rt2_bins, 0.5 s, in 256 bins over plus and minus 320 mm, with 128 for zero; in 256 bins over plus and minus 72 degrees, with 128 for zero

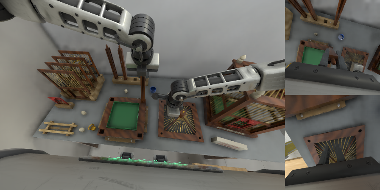R 335 -116 65, 0 0 -100, 100 -2 0, 20. L 431 24 250, 34 0 -94, -1 -100 0, 22. Base. Head 4 55. Camera 112 5 549, 57 4 -82, 7 -100 0

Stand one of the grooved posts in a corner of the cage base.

0 128 128 128 128 128 128 209 128 128 123 128 128 128 254 128 128 128 128 128
